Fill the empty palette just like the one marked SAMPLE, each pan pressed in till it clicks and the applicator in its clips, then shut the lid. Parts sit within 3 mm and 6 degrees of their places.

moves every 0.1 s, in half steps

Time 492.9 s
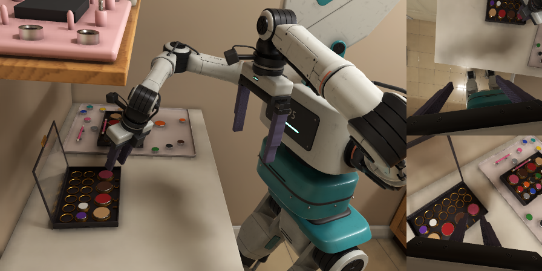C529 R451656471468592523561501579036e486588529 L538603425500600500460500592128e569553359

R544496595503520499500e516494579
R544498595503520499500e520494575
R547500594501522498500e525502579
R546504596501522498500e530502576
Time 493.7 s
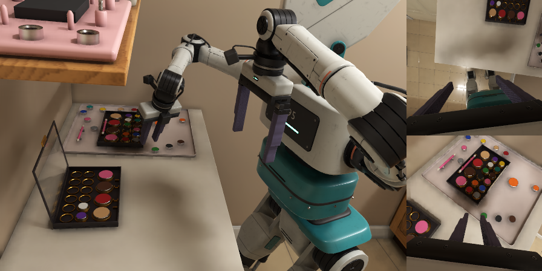C529 R470657511477592531582501558036e500590564 L538603425500600500460500592128e569554359

R526522553503512499500
R514526529
R504526510
R502516501
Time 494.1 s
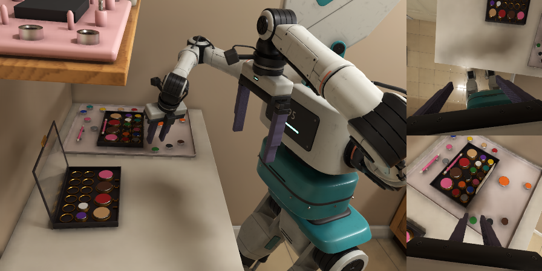C529 R474662519479592533585500553036e504592569 L538603425500600500460500592128e569554359

R501506498
hold
hold
R498516499
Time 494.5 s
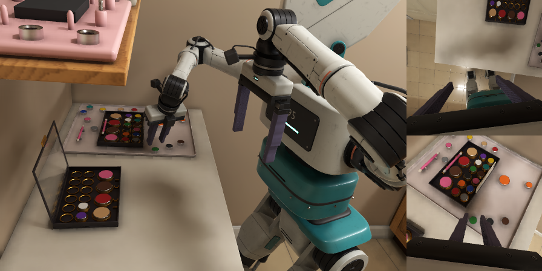C529 R474663518479592533585500553036e504593569 L538603425500600500460500592128e569554359

R498530499
R498532499
R498524499
R500512500
